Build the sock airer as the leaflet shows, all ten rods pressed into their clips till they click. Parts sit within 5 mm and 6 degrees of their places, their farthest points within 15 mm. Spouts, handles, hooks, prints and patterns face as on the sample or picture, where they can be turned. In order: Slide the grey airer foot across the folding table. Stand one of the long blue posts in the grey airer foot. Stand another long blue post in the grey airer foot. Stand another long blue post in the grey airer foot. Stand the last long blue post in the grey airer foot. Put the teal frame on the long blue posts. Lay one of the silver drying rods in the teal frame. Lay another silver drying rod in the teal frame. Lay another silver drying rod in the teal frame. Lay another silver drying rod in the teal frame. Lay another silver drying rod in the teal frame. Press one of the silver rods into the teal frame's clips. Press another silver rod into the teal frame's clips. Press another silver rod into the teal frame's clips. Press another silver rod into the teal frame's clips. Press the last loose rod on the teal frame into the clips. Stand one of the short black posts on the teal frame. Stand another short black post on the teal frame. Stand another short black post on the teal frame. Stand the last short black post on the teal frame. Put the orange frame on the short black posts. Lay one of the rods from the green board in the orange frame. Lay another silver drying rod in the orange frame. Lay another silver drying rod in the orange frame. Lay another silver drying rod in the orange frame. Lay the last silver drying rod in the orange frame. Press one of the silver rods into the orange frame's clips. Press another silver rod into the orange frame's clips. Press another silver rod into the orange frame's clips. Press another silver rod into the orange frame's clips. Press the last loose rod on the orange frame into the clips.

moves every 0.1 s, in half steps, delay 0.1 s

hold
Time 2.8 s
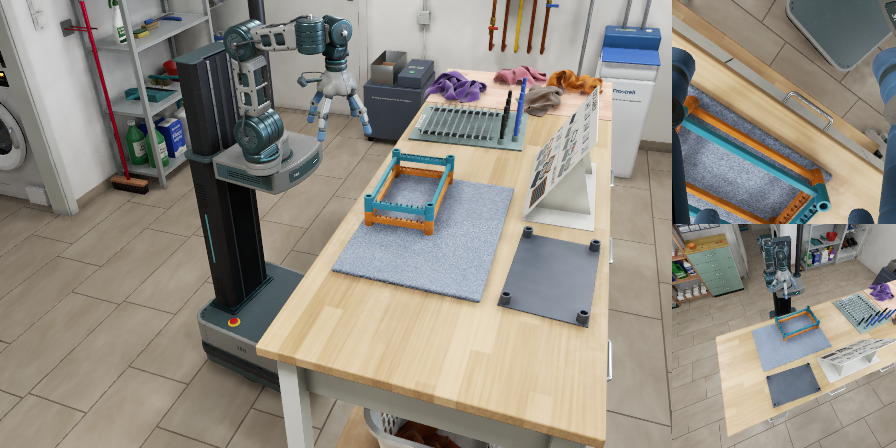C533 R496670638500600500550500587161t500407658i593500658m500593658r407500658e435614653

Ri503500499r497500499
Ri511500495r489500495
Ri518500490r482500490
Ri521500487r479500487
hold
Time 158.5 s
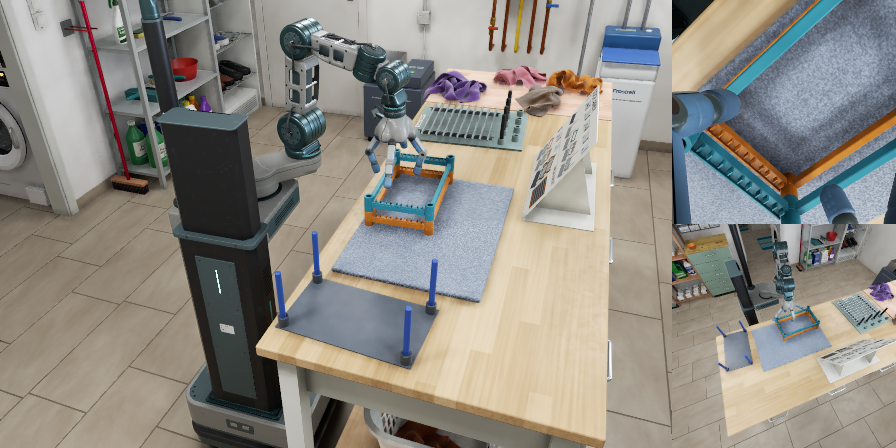C533 R539696618503600498596497472092t500444658i624500638m500555658r376500638e477615653

R532506548502508504500
R518504524
hold
hold
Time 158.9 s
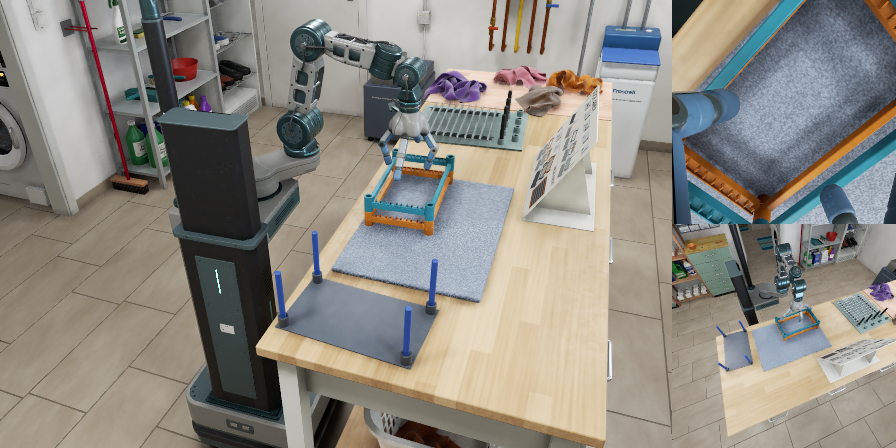C533 R546697627500600500595500468092t500444658i624500638m500555658r376500638e480616654

hold
hold
R505520499
R511540497
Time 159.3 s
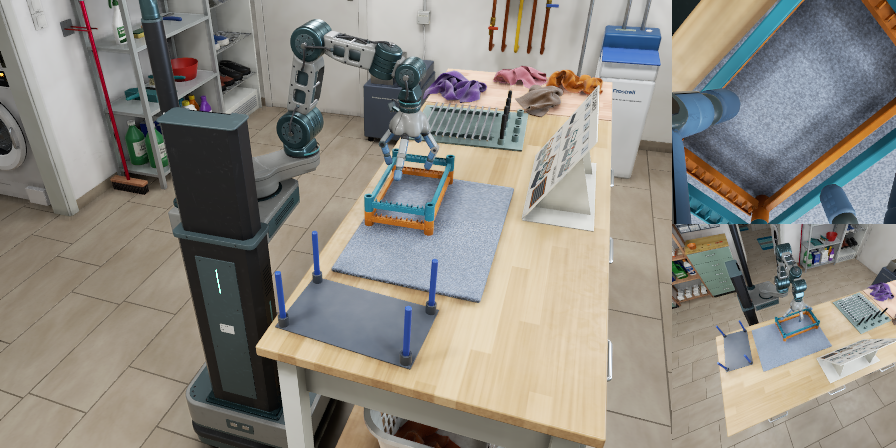C533 R546697627500600500595500468092t500444658i624500638m500555658r376500638e481616653

R514552496
R512552495
R506550497
R503542499
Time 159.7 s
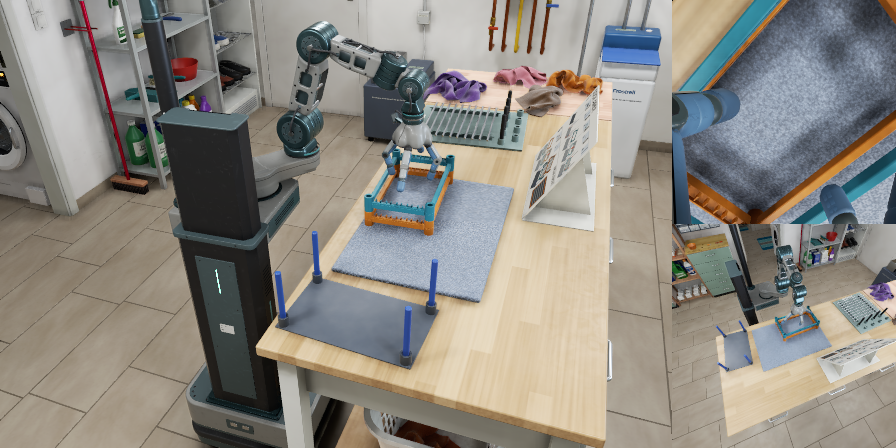C533 R548708626500600500595500468092t500444658i624500638m500555658r376500638e486617651

R500526500
hold
hold
hold
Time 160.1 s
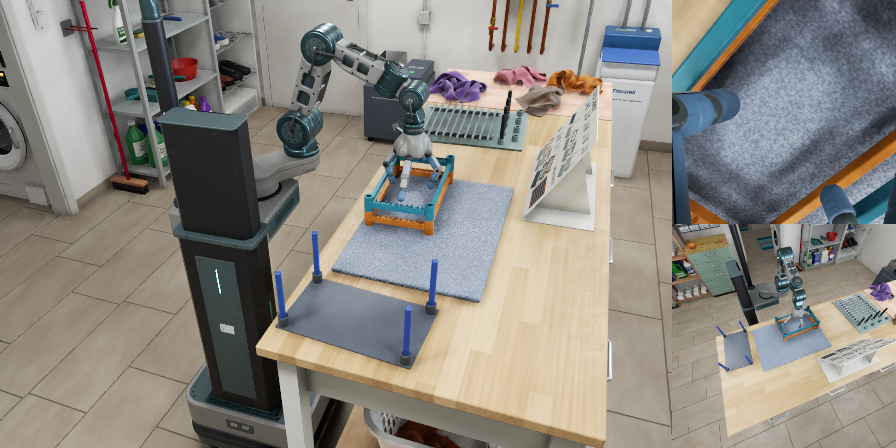C533 R548712626500600500595500468092t500444658i624500638m500555658r376500638e487618651

hold
R500476500
R500454500
R499442497
R503444490502502501500
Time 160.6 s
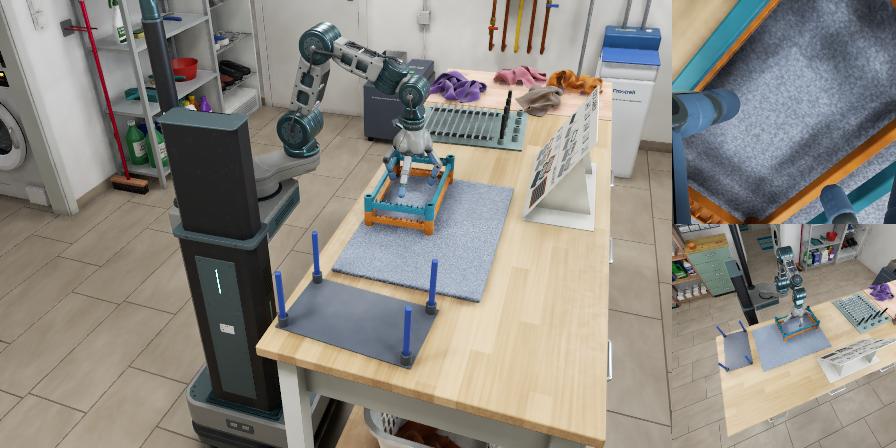C533 R548706626501600500595499468092t500444658i624500638m500555658r376500638e484617652

R513454468502508501500
R524468445500512500500
R533484422500516500500
R537492411500518500500
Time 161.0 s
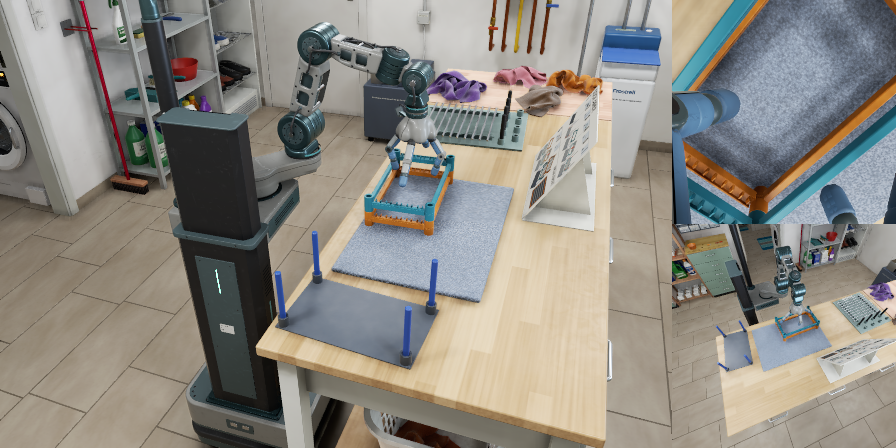C533 R551697618500600500593500462092t500444658i624500638m500555658r376500638e488618646

R532498419500516500500
R525500440500512500500
R512500470
hold
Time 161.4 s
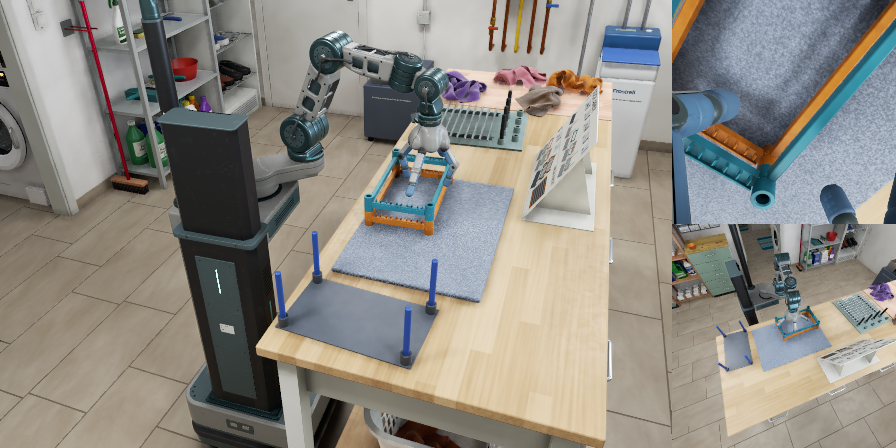C533 R557697602500600501588501453092t500444658i624500638m500555658r376500638e495621637

R500500500
hold
hold
R491500516500498500500
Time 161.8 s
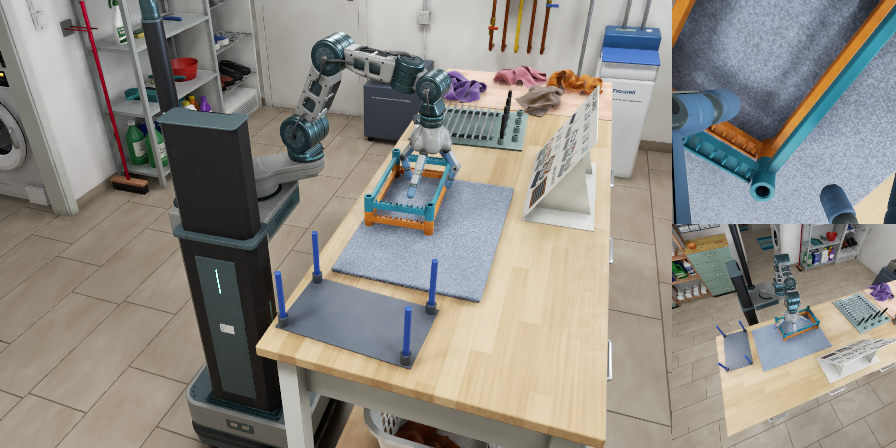C533 R557697602500600500588500453092t500444658i624500638m500555658r376500638e495620637

R482498536500494500500
R472498558500490500500
R465498570500486500500
R462500575500484500500
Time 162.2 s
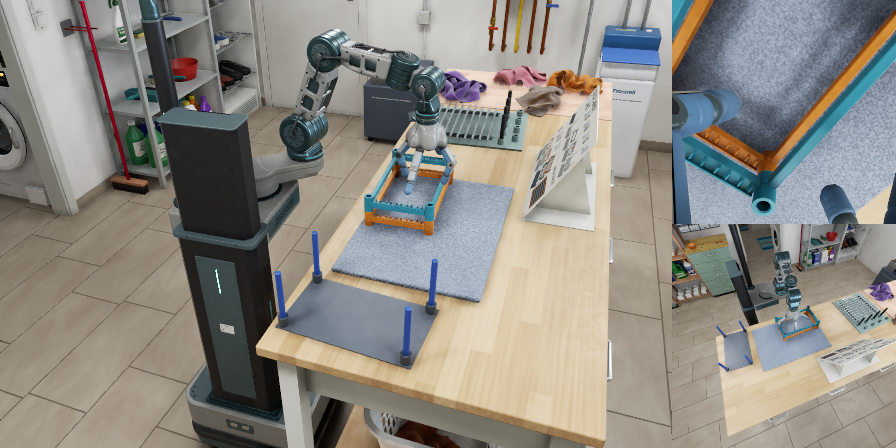C533 R553697611500600500590500457092t500444658i624500638m500555658r376500638e489618645

R462500575500484500500
R467500562500488500500
R477498544499492502500
R489500524501494503500
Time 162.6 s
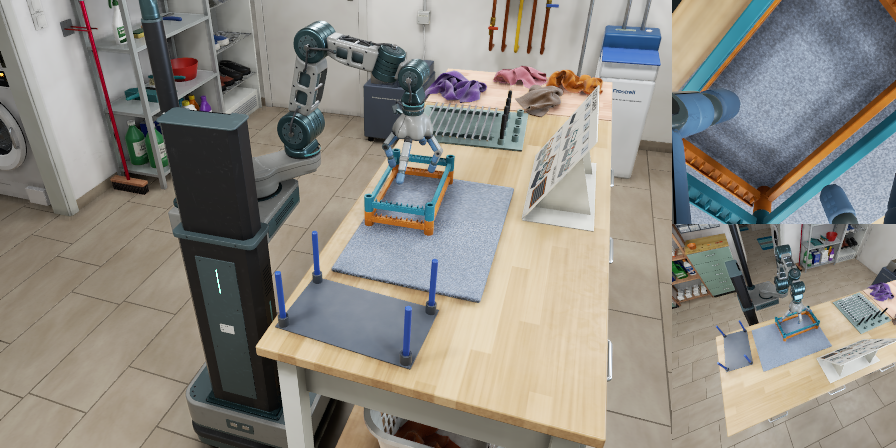C533 R546697625501600500594499467092t500444658i624500638m500555658r376500638e480616653

hold
R500500500
hold
hold
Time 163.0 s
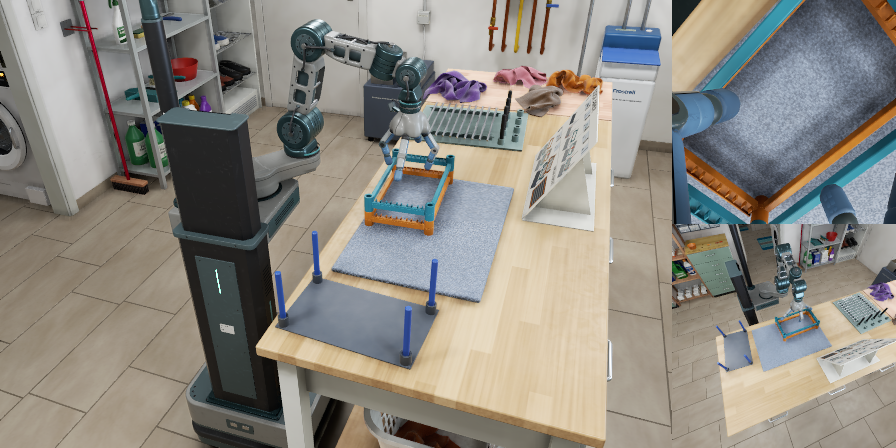C533 R545697627500600500595500468092t500444658i624500638m500555658r376500638e480616653

R505520499
R511540497
R514552496
R511552497
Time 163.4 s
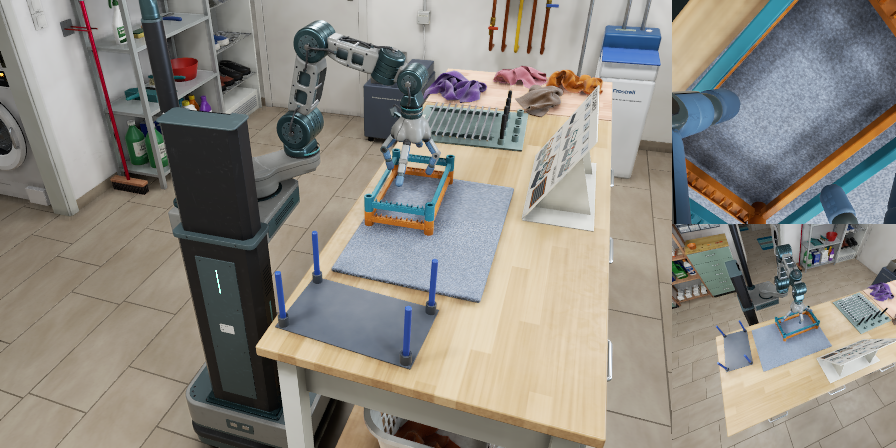C533 R547704626500600500595501468092t500444658i624500638m500555658r376500638e484617652

R505550499
R503542499
R500526500
hold
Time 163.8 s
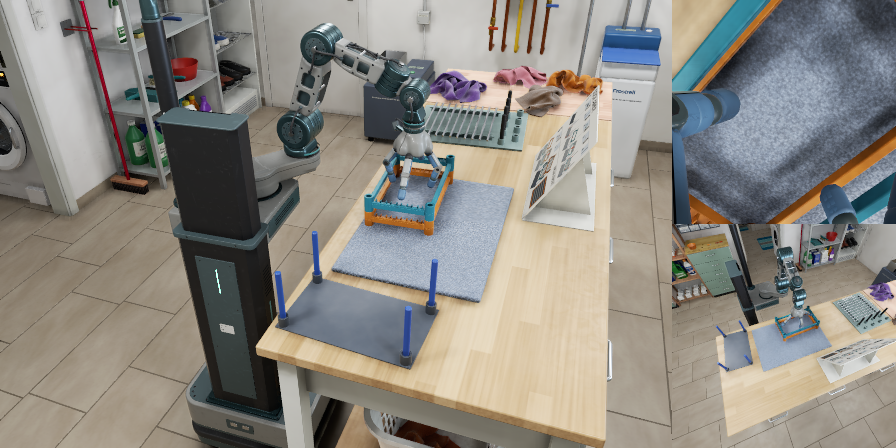C533 R548712626500600500595501468092t500444658i624500638m500555658r376500638e487618651

hold
hold
R500480500
R500460500
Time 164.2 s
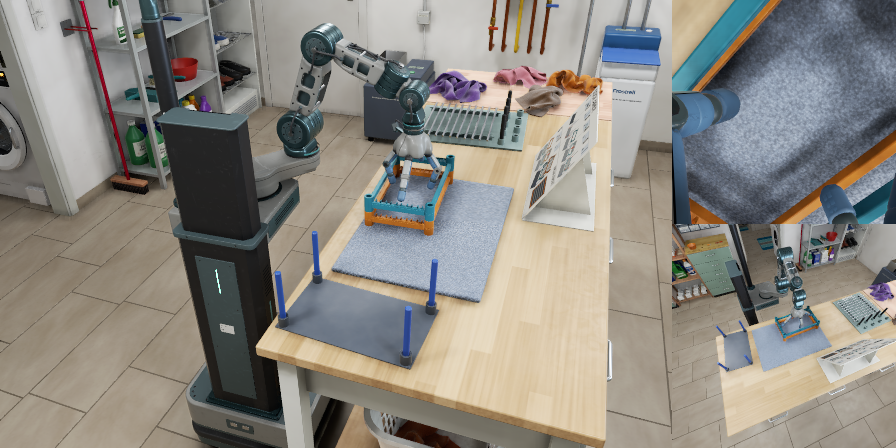C533 R548711626500600500595500468092t500444658i624500638m500555658r376500638e487618651

R500446500
R502446497500502500500
R513456485500506500500
R526468471500510500500
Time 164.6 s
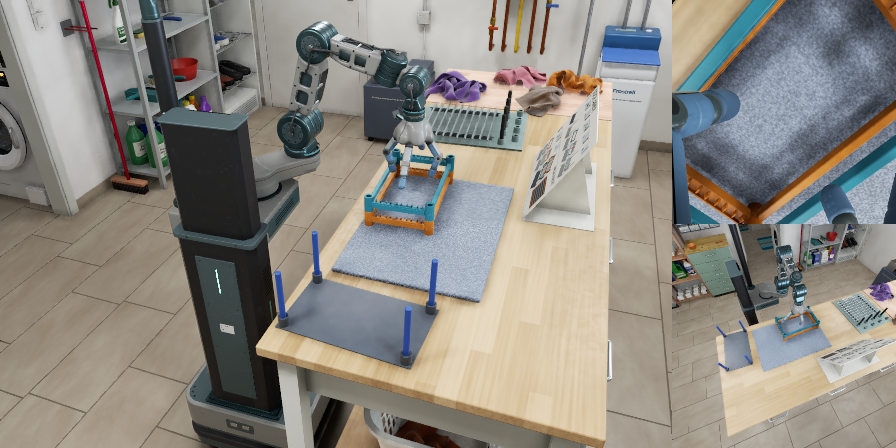C533 R549700625500600500594500467092t500444658i624500638m500555658r376500638e484617651

R540480454500514500500
R548486444500516500500
R544492447500514500500
R534496460500510500500
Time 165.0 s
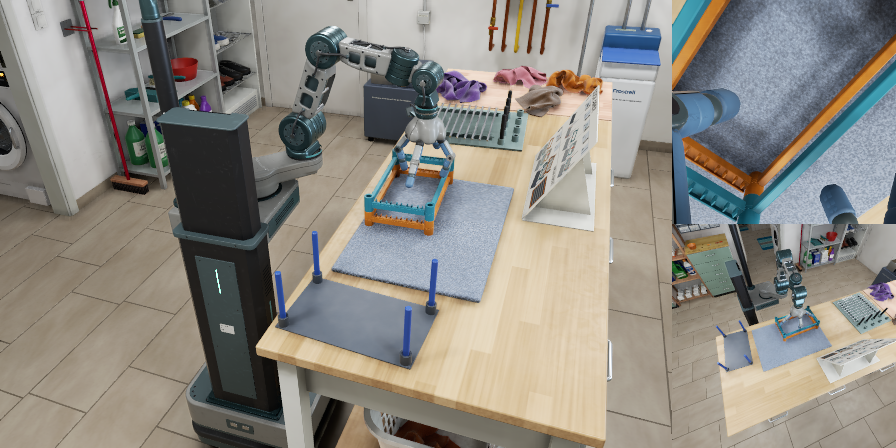C533 R558697614500600500590500457092t500444658i624500638m500555658r376500638e493619644

R519498479
hold
hold
hold
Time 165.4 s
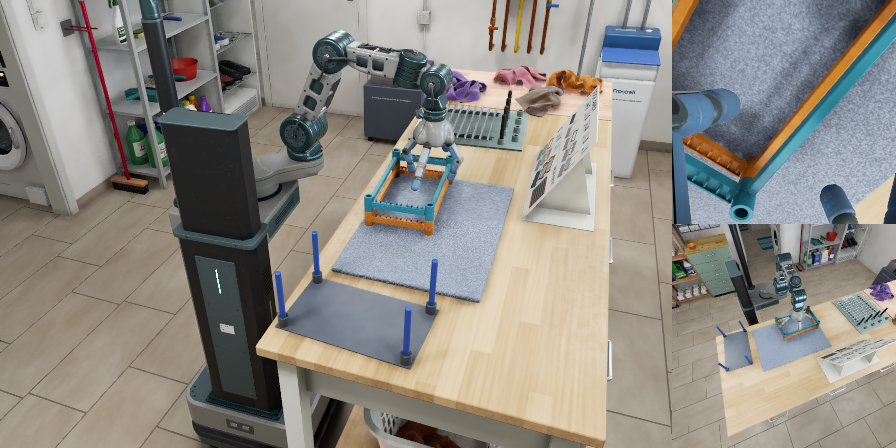C533 R560697611500600500589500455092t500444658i624500638m500555658r376500638e495620641

hold
R517500503500498500500
R535500504500496500500
R557500505500492500500
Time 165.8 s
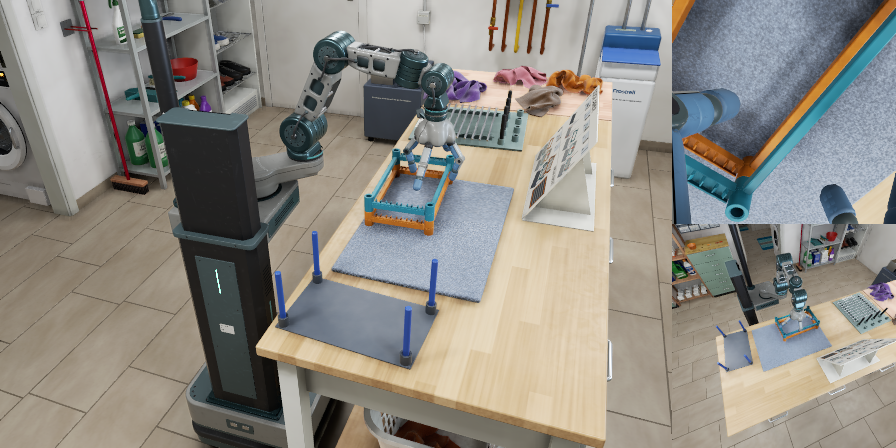C533 R563697612500600500590500456092t500444658i624500638m500555658r376500638e498622640

R572500507501488498500
R581500507501486498500
R578502505500488500500
R563502506498490499500
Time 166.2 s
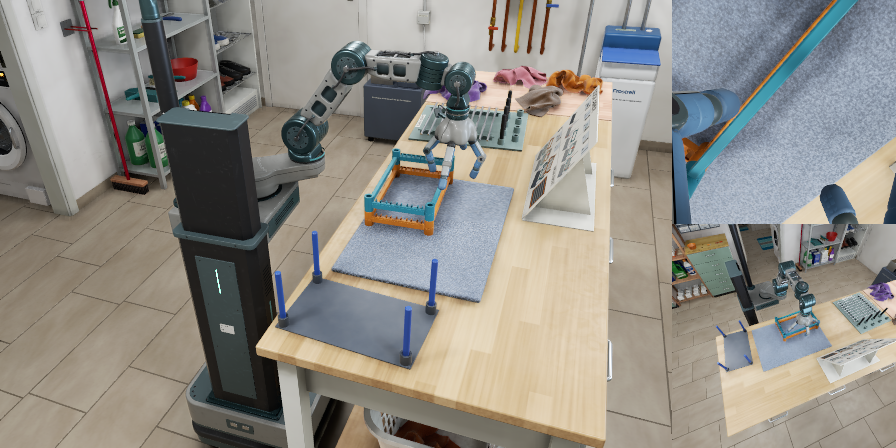C533 R579697612499600500593501464092t500444658i624500638m500555658r376500638e511629635

R545500505499492497500
R524498502
hold
hold
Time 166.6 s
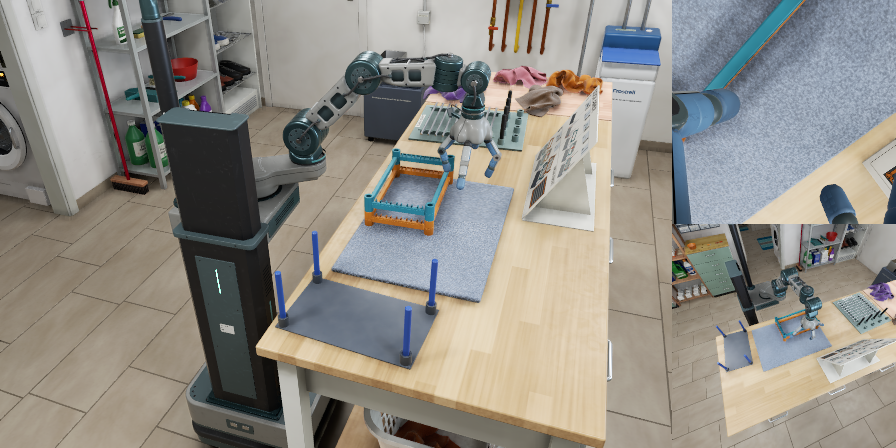C533 R586697613500600500595500468092t500444658i624500638m500555658r376500638e516633634

R499500502
hold
R489500503
R471500511
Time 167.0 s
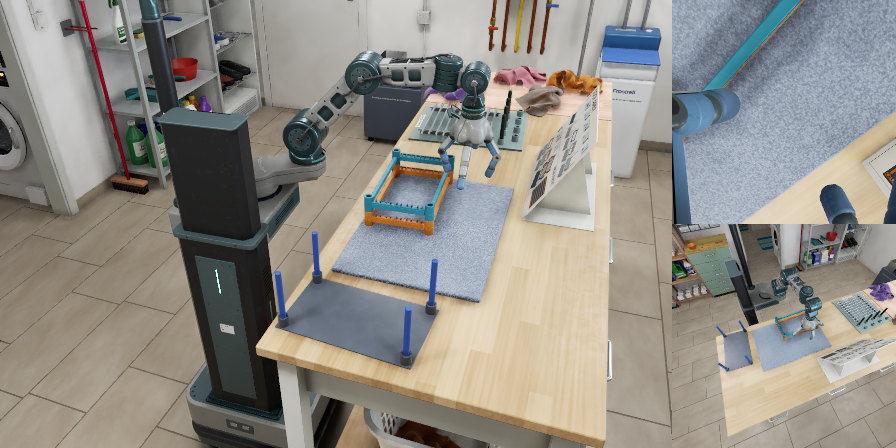C533 R585697613500600500595500468092t500444658i624500638m500555658r376500638e515632634

R446498518
R424498524
R408500528
R399500532
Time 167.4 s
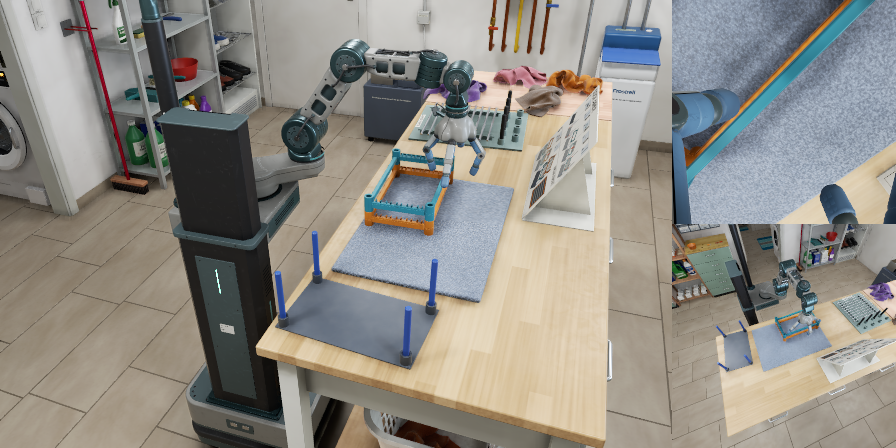C533 R571697618501600500595499468092t500444658i624500638m500555658r376500638e502623641

R399500532
R403500530
R416500526
R435500521
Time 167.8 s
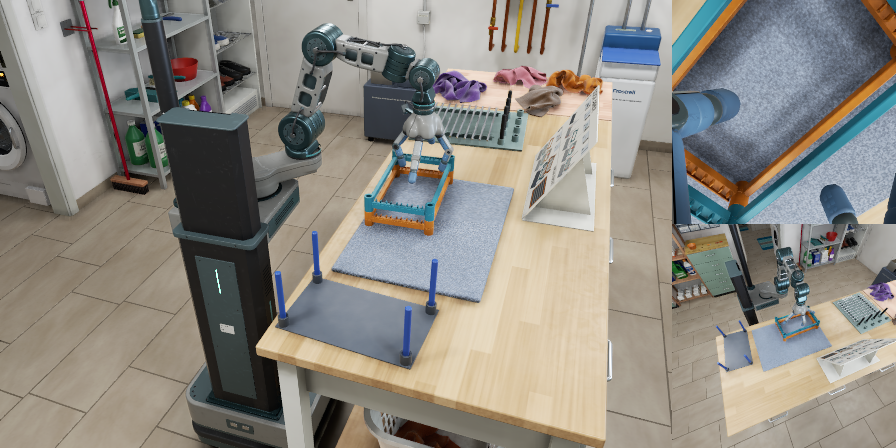C533 R551697625502600500595498468092t500444658i624500638m500555658r376500638e484617651

R458500513
R481500505
hold
hold
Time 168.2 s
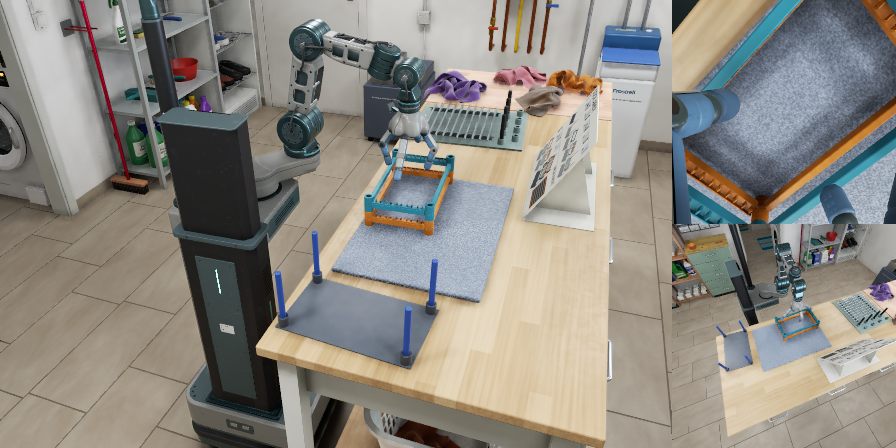C533 R545697627501600500595499468092t500444658i624500638m500555658r376500638e479616653

hold
R505518499
R514538496
R516552496
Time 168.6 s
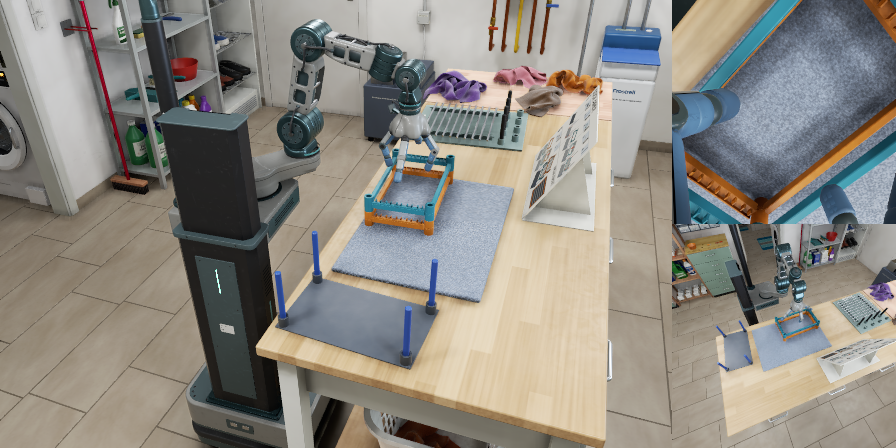C533 R547701627500600500595500468092t500444658i624500638m500555658r376500638e482616652

R514554496
R506550497
R503542499
R500524500
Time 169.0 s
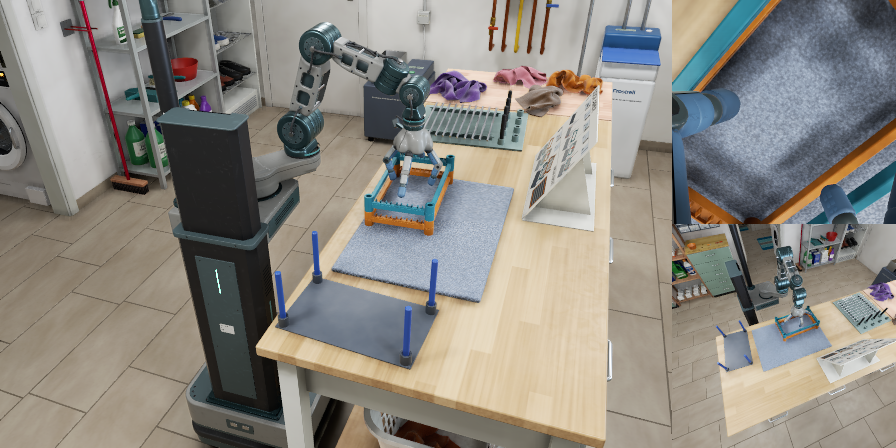C533 R548711626500600500595500468092t500444658i624500638m500555658r376500638e487618651

R500508500500498500500
hold
R500500500500500500500
hold
Rt500488500m500512500
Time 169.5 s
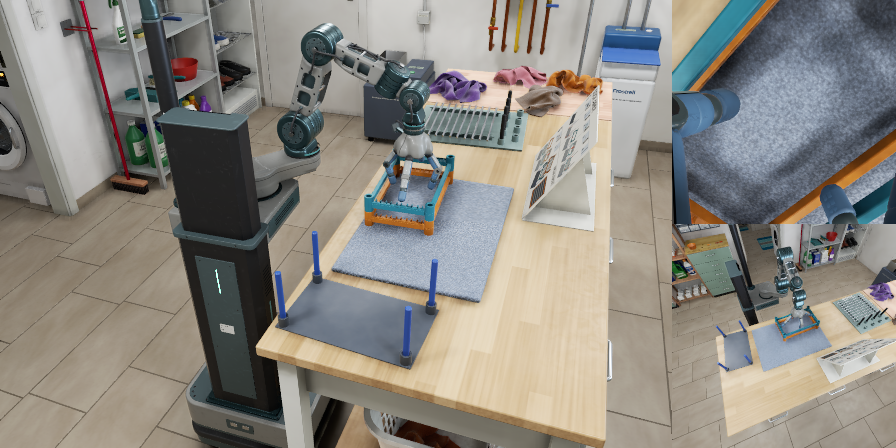C533 R548712626500600500595500468092t500444658i624500638m500555658r376500638e487618650

R503498499t500476500m500524500
Rt500473500m500527500
R504500498m500520499
R503494499t500483498m500523498
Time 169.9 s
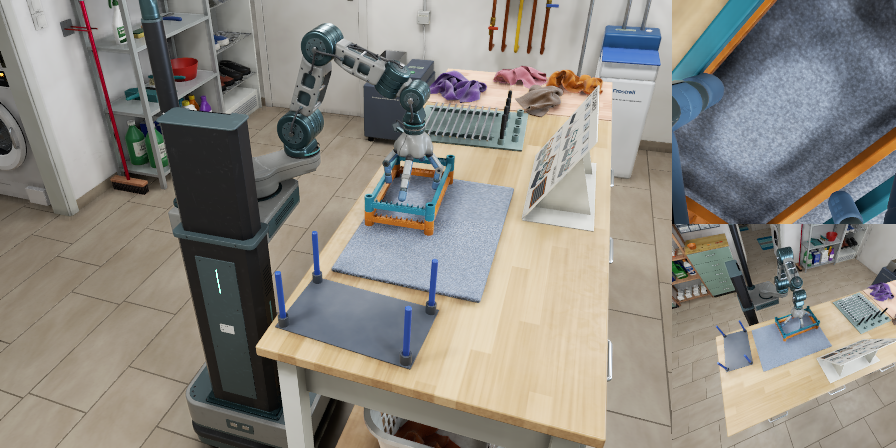C533 R549712626500600500595500468119t500428660i624500638m500566660r376500638e487618650

R501480498500502500500t500482496m500528495
R498466487500508500500t500480495m500532493
R492458470500516500500t500478494m500536491
R482458446502524501500t500476493m500540489
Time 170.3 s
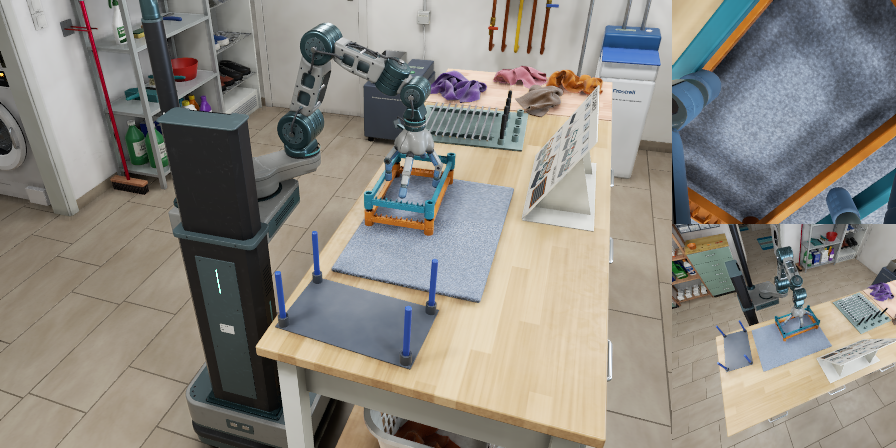C533 R549707624500600500594500465120t500427661i624500638m500565662r376500638e486617650

R477460423502532501500t500474491m500543486
R472462408500536500500t500472491m500547484
R469466402500536500500t500470489m500550481
R469470402500536500500t500467488m500553478
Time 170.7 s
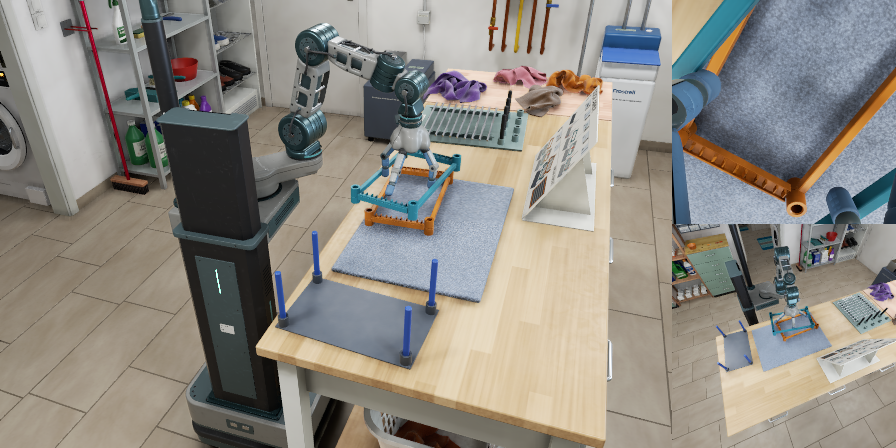C533 R543699608501600500583500444120t500427660i624500638m500565662r376500638e484616644

R471470401499538502500t500465487m500557476
R469470402499538502500t500463486m500560473
R470470403500538500500t500461485m500563471
R469472402500538500500t500459483
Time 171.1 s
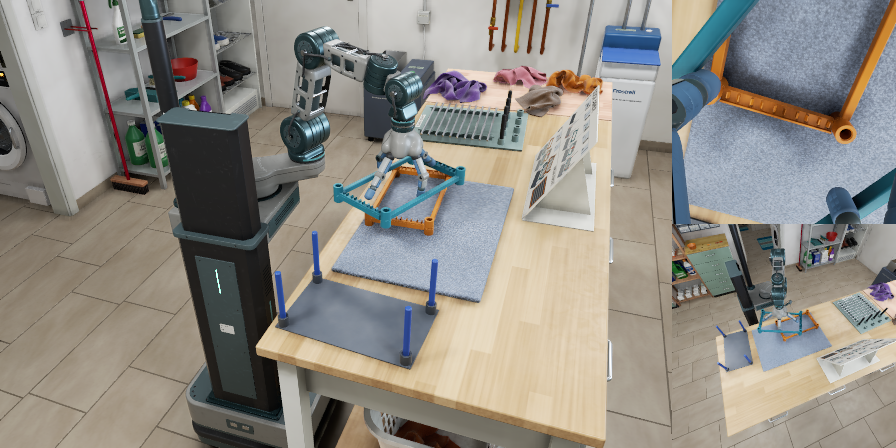C533 R536693587500600500564500423120t500426660i624500638m500565662r376500638e485617635

R470474400500536500500
R470476400500536500500t500458482
R470478400500536500500
R470480400499538502500t500457482
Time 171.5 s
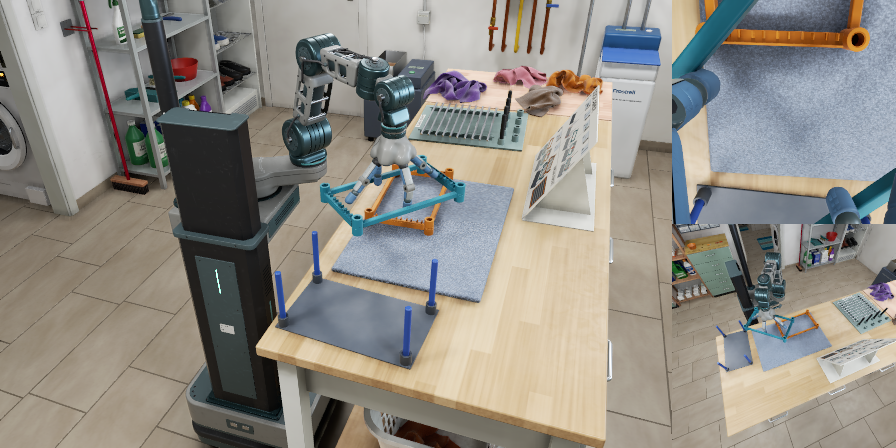C533 R529688566500600501541501409120t500426660i624500638m500564662r376500638e486618622

R470480400497538501500t500457481
R470482400498538499500t500456481
R468484399500536500500
R470488403500534500500
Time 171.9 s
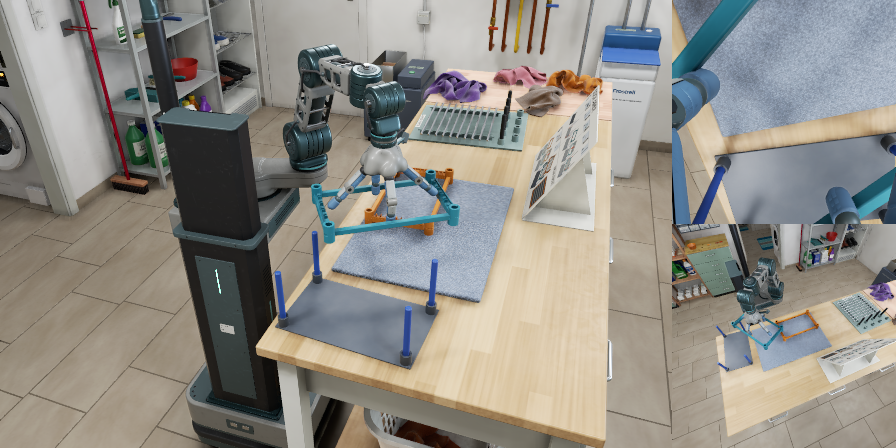C533 R522684545500600500514500401120t500426660i624500638m500564662r376500638e488622606

R473490413498532499500
R473490418498530499500e505528431
R473488413498530499500e501528422
R472490404500534500500e485520406
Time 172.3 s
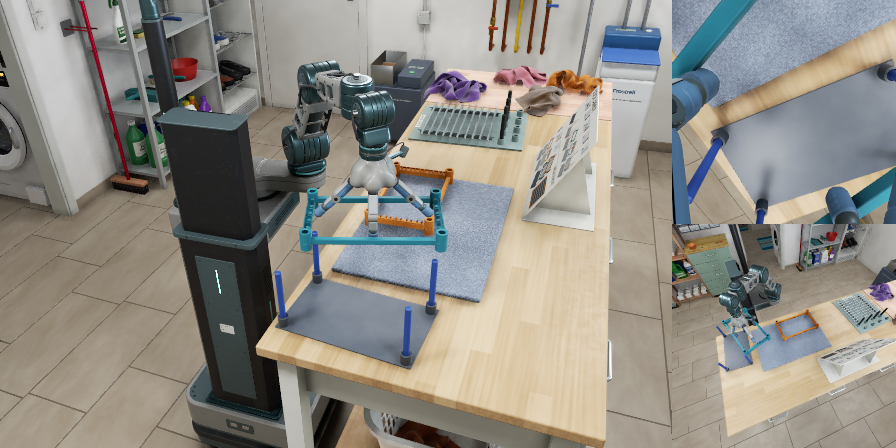C533 R515682527500600500490500400120t500425660i624500638m500564662r376500638e488628590

R469490402500536500500e479520400
R467490405498534499500e481530404
R476490424498528499500
R484492443498520499500
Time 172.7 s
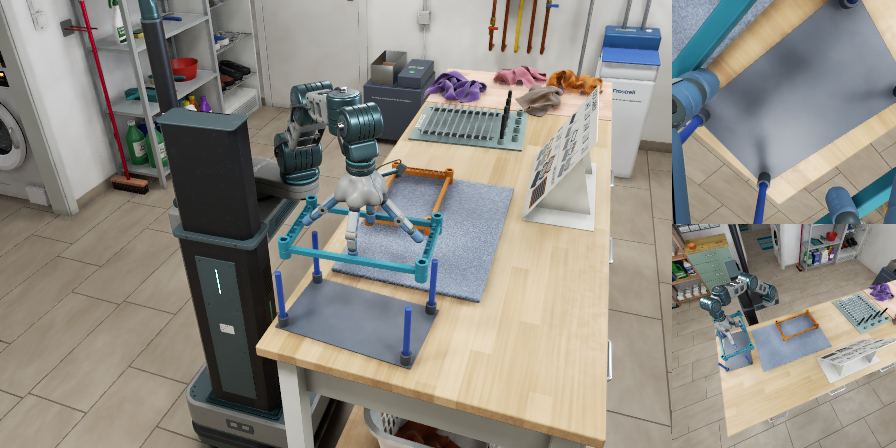C533 R509680507500600500465500406120t500425660i624500638m500564662r376500638e483634570

R489496466501512498500
R495498488
hold
hold
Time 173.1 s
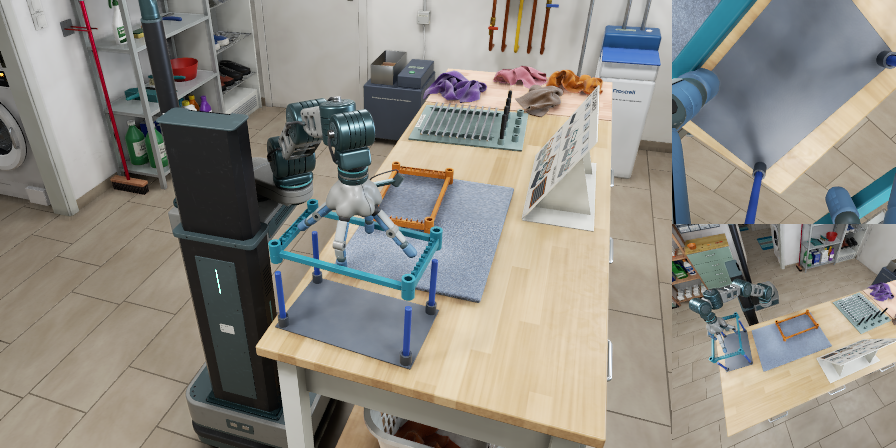C533 R507679501500600501458501409120t500425660i624500638m500564662r376500638e482637564

hold
hold
hold
R500506500
R499516502497500501500
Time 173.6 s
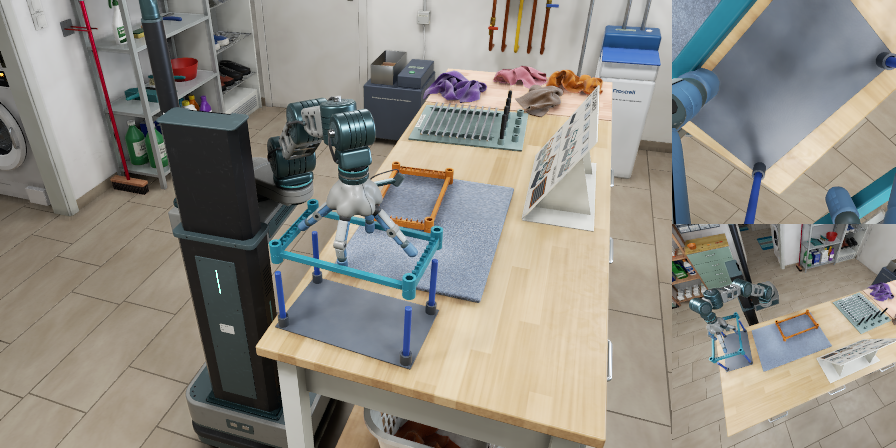C533 R507680501500600501458501409120t500425660i624500638m500564662r376500638e482637565

R499520502
R501518503
R500520500
R498520499
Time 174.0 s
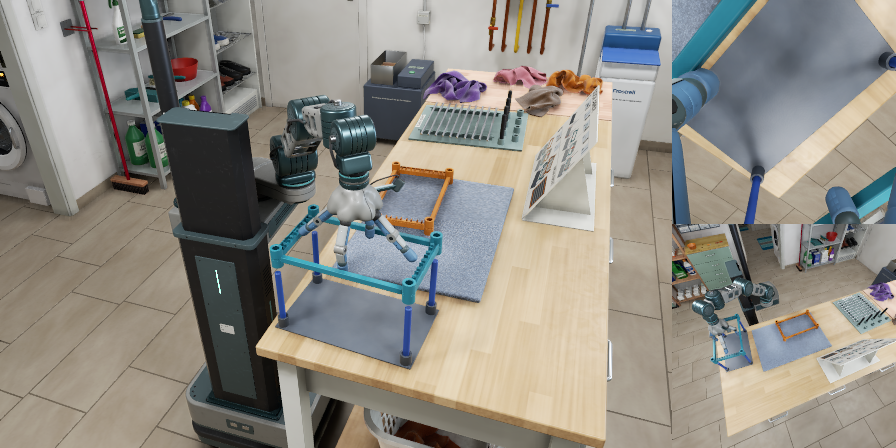C533 R507684501500600500458500409120t500425660i624500638m500564662r376500638e482636567

R499520502
R499520502
R500520500
R500520500
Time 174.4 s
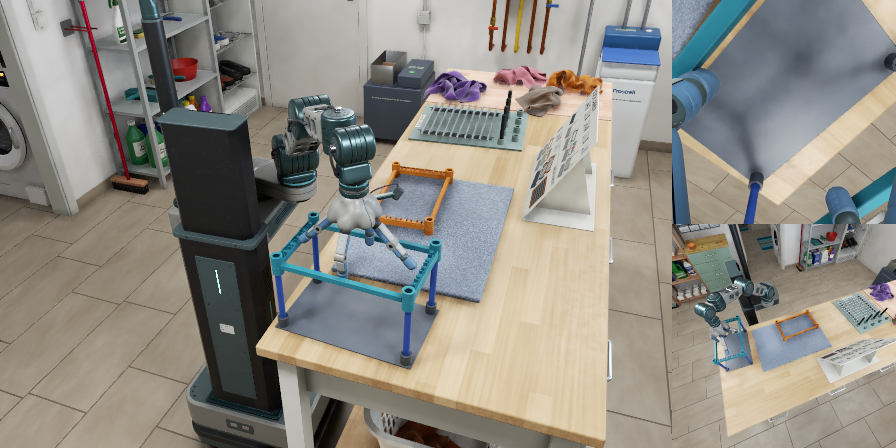C533 R507689501500600500458500409120t500425660i624500638m500564662r376500638e483636568

R500520500
R500520500
R500516500
R499512502
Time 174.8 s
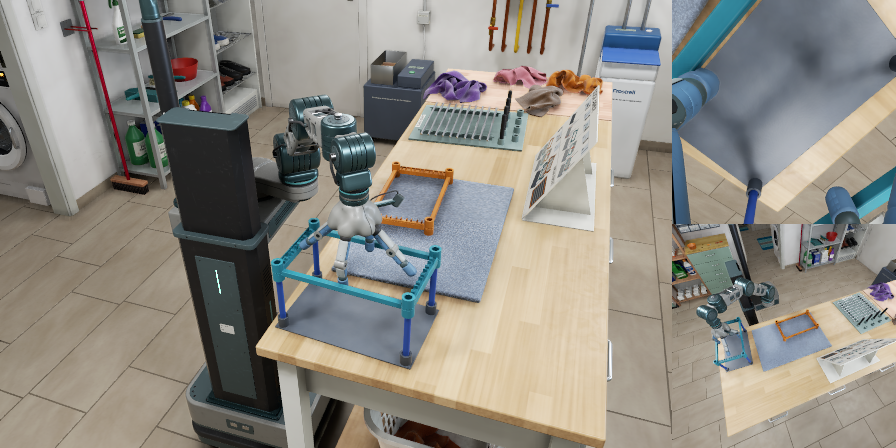C533 R507693501500600499458500409120t500425660i624500638m500564662r376500638e483636569

Re496510495
Re495512493
R500504500
R499500502
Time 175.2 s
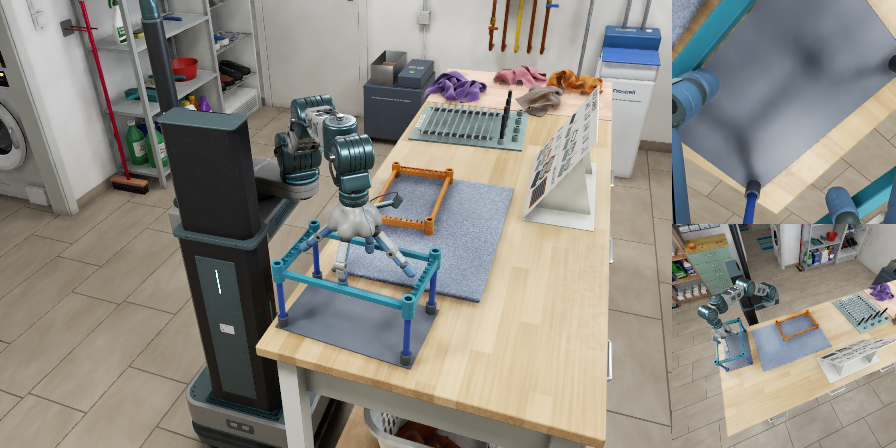C533 R507693501501600498458499409120t500425660i624500638m500564662r376500638e484637570

R499498502
Re488500489
Re490500490
Re489498491
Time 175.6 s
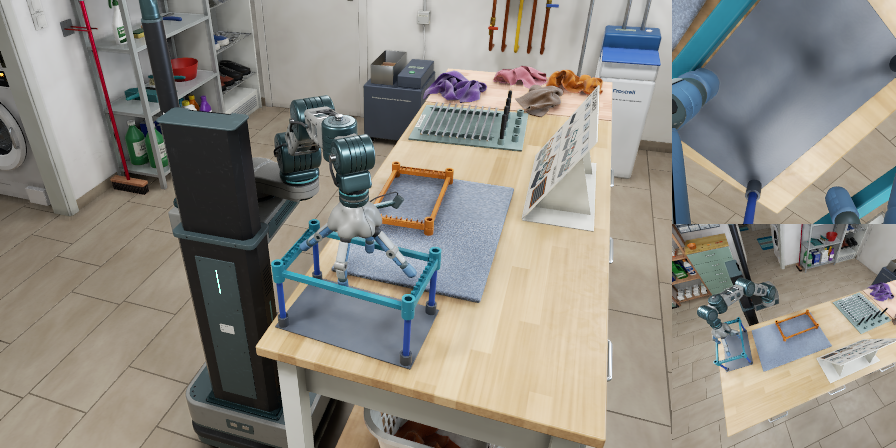C533 R507693501500600499458499409120t500425660i624500638m500564662r376500638e483637569

Re491500492
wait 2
Rt500493496m500518494e503506499
R501500503t500500497m500508496
R501498505t500503497m500504496
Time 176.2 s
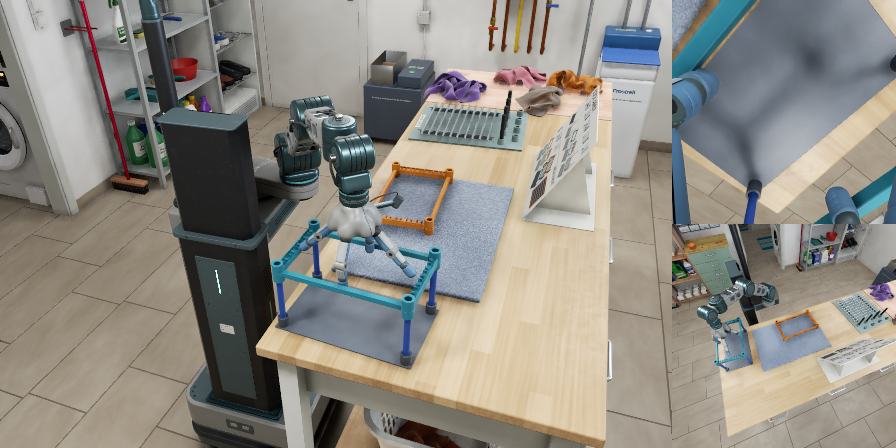C533 R507693501500600500458500409119t500427659i624500638m500564660r376500638e484637569

Rt500508499m500495498
R501498503t500511500m500491499
R502498501t500512500m500489500
R502478501t500511500m500488500
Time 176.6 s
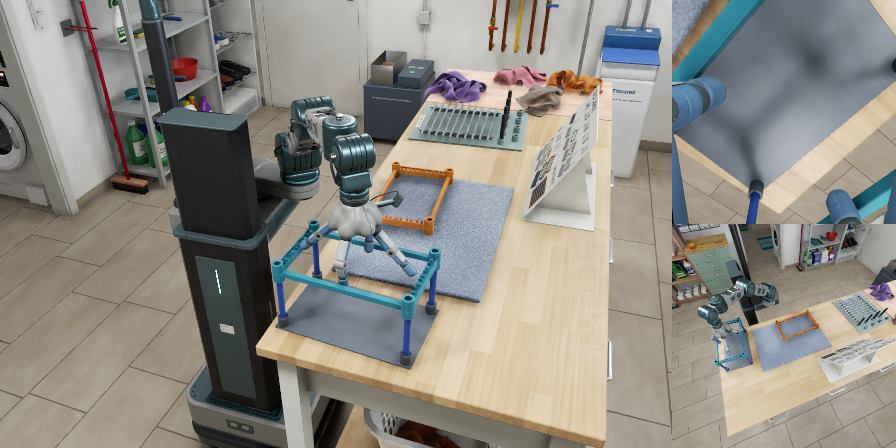C533 R507692502500600500458500409104t500437658i624500638m500560658r376500638e484637570

R501456503t500511500m500488500
R499448511500496500500t500512500m500488500
R499456522500494500500t500512500m500488500
R496470551500488500500t500512500m500487500
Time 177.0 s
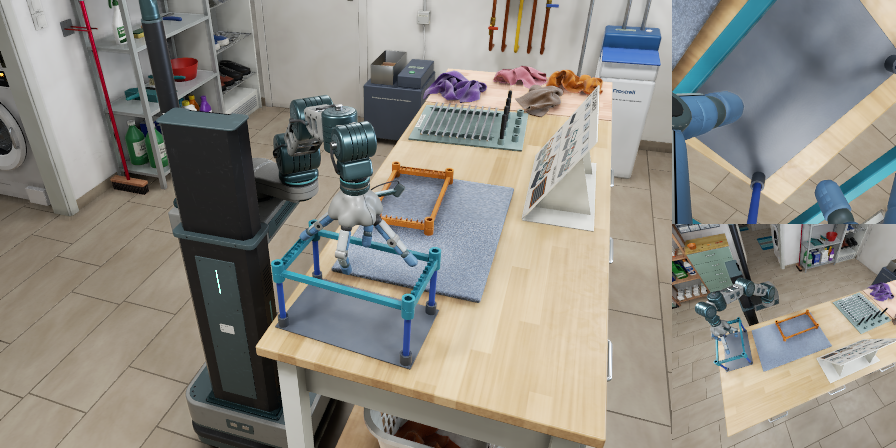C533 R507684503500600499460499408076t500451658i624500638m500546658r376500638e483635570

R497484579500484500500t500513500m500487500
R495494601500480500500t500513500m500487500e491440605
R495502610502478501500t500513500m500487500e479436610
R493506613502478501500t500513500m500487500e479444610
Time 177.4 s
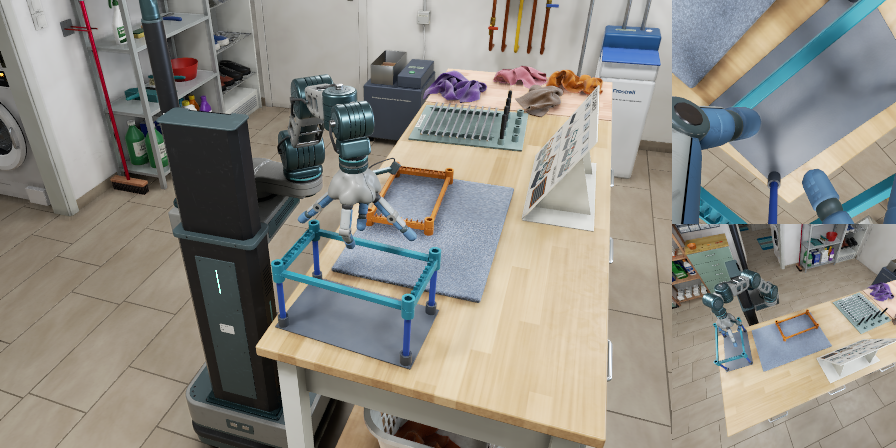C533 R507681520500600499472499404044t500468658i624500638m500531658r376500638e482623591

R494508616502478501500t500513500m500488500
R494508619502478501500t500513494i499500501m500480491r501500501
R497508618502476501500t500504499i500500499m500496499r500500499
R498510616502476501500t500509496i499500501m500486493r501500501
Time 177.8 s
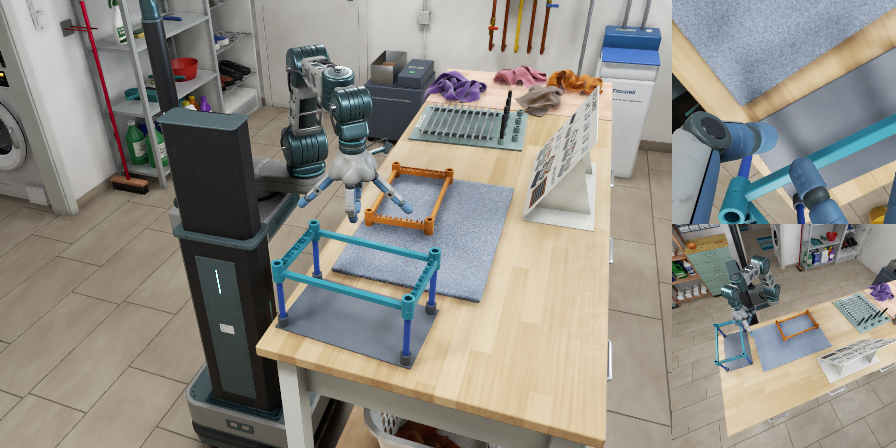C533 R506683544501600499488499401009t500484655i623500639m500512654r376500638e478616615

R503512617502476501500t500498503i501500499m500505504r499500499
R505512616501478503500t500504498i499500501m500493497r502500502
R508512615501478503500t500496503i501500499m500508504r500500499
R513514615502478501500
